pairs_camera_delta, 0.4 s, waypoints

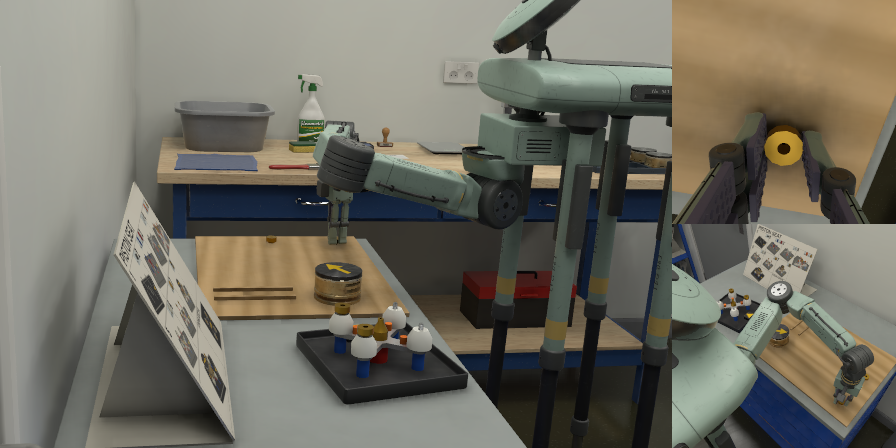R -3 27 2006, -5 97 25, -37 -25 89, 24. Base. Camera 1415, 5 -97 -25

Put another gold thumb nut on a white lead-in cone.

position x=+5 y=-66 z=-24 rotation rx=+0.0 ry=+0.0 rz=+0.1 grip=-10 | base forward=+0 left=+0 turn_left=+0.0
